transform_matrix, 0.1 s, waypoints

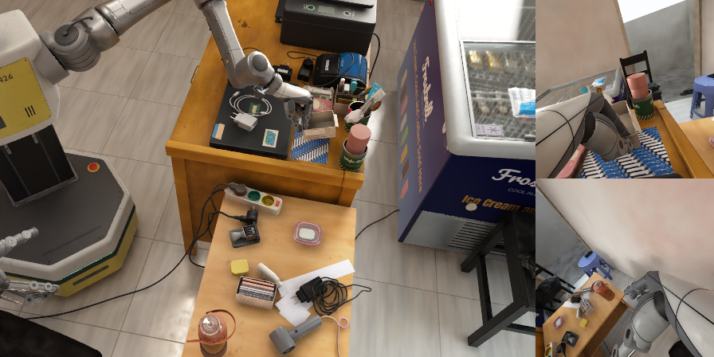R 650 -62 358, -9 81 -58, 91 -17 -38, 104, tips 9 -10 133, 25 112 135, 7 113 135, -11 113 131. L 537 709 204, 41 3 -91, -47 -85 -24, 0, tips 17 -40 135, 18 -54 135, 7 -49 68, -11 -47 60. Camera 1209 10 1212, -45 39 -80, 58 81 7
right matrix: 0.408 0.909 -0.085 0.650 0.557 -0.174 0.812 -0.062 0.724 -0.378 -0.577 0.358; gripper: 0.104; thumb: 0.009 -0.010 0.133; index: 0.025 0.112 0.135; middle: 0.007 0.113 0.135; ring: -0.011 0.113 0.131
left matrix: 0.778 -0.473 0.414 0.537 -0.532 -0.846 0.032 0.709 0.335 -0.245 -0.910 0.204; gripper: 0.000; thumb: 0.017 -0.040 0.135; index: 0.018 -0.054 0.135; middle: 0.007 -0.049 0.068; ring: -0.011 -0.047 0.060

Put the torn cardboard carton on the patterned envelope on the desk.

right matrix: 0.407 0.909 -0.085 0.651 0.556 -0.173 0.813 -0.062 0.725 -0.378 -0.576 0.358
left matrix: 0.775 -0.478 0.413 0.533 -0.537 -0.843 0.033 0.715 0.333 -0.247 -0.910 0.196; thumb: 0.019 -0.054 0.130; index: 0.019 -0.046 0.133; ring: -0.011 -0.046 0.060
